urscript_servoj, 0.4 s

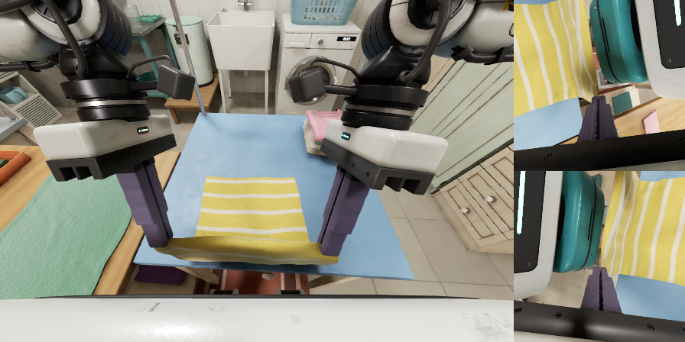R joints 118 40 -101 122 -36 85 -11, 214 -104 970, -51 12 -85, 86 0 -51, 2. L joints 114 46 -97 122 -39 94 -16, 225 143 970, -51 -8 -85, -86 6 51, 2. Torso joints 267. Base. Head 0 52. Camera 145 0 1229, 61 0 -79, 0 -100 0
servoj([2.0660, 0.7039, -1.7568, 2.1363, -0.6278, 1.4793, -0.1983]) # right
rq_move(250) # right
servoj([1.9873, 0.7950, -1.6873, 2.1211, -0.6826, 1.6322, -0.2839]) # left
rq_move(251) # left
set_torso([0.267])
set_base([0.000, 0.000, 0.0000])
set_head([0.0012, 0.9093])

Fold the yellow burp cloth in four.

servoj([2.0593, 0.6926, -1.7592, 2.0863, -0.6309, 1.5075, -0.2241]) # right
rq_move(255) # right
servoj([2.0027, 0.7774, -1.7132, 2.0695, -0.6802, 1.6481, -0.3216]) # left
rq_move(255) # left
set_torso([0.265])
set_base([0.000, 0.000, -0.0004])
